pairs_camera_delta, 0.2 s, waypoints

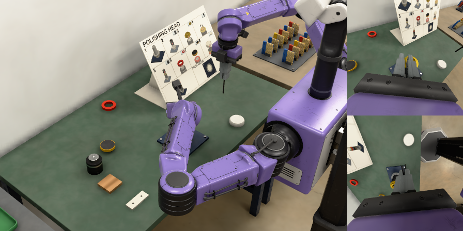R 181 -145 1696, -1 78 63, 82 36 -44, 3. L 13 -33 1658, -13 -14 98, 99 -6 12, 10. Base. Camera 1215, 1 -78 -63

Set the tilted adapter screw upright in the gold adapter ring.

R: position x=+0 y=+0 z=+0 rotation rx=+0.0 ry=-0.1 rz=+0.0 grip=-3 | L: position x=+20 y=-10 z=+33 rotation rx=-0.9 ry=-6.3 rz=-6.5 | base forward=+0 left=+0 turn_left=+0.0
